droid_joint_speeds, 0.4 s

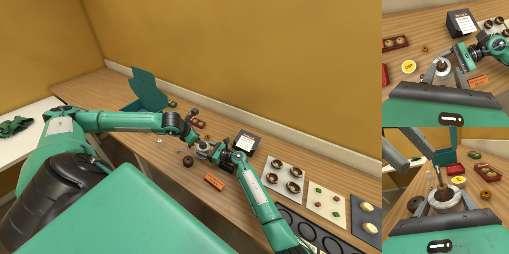R joints 33 -7 -52 64 -89 45 -75, 544 289 58, -3 97 -25, 100 3 0, 73. L joints 32 73 -50 129 -132 51 31, 517 289 155, 56 -30 -77, -47 -88 0, 46. Torso joints 774. Base. Head 37 44. Camera 122 52 688, 57 42 -70, 60 -80 0

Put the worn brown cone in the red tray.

[0.00, 0.00, 0.00, 0.00, 0.00, 0.00, 0.00, 0.41, 0.09, -0.18, 0.04, -0.06, -0.09, 0.23, 0.14, 0.58, 0.000, 0.000, 0.000, 0.000, 0.00, 0.00]
